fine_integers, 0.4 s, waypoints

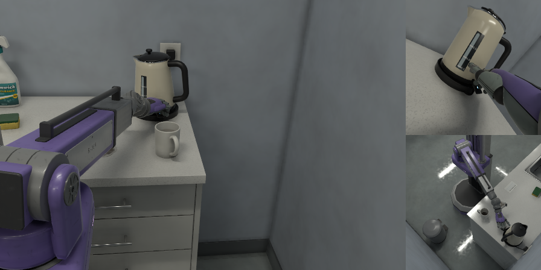R 305 760 938, 15 39 -91, 54 73 41, 0, tips 64 96 80, 23 88 109, 5 93 116, -14 87 111, -33 76 96. Camera 237 -609 1585, 16 88 -45, 99 -15 6
30522,75988,93756,9185,29000,6716,0,6427,9595,7971,2348,8846,10941,503,9276,11586,-1364,8693,11074,-3278,7619,9611

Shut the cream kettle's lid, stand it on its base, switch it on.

30567,75987,93635,9184,29005,6700,0,6458,9599,7926,2336,8823,10928,498,9189,11592,-1364,8708,11075,-3260,7656,9593
